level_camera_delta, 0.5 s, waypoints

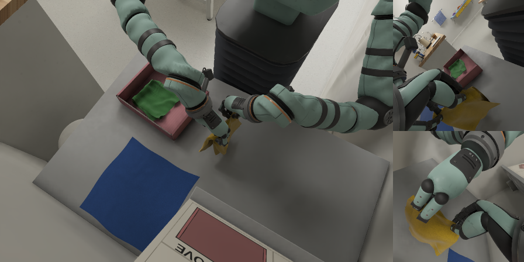R 37 639 236, 0 100 0, 70 0 -71, 0, tips 14 36 103, 18 47 104, 4 49 104. L 84 641 296, 0 100 0, 85 0 -52, 0, tips 13 -36 103, 18 -48 105, 4 -47 104. Base. Camera 1598, -3 93 36, 100 3 0

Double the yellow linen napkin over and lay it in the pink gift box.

R353529622500496500500t500512495i499490496m500496498 L353528623t501487495i499510496m499503499 B500500500
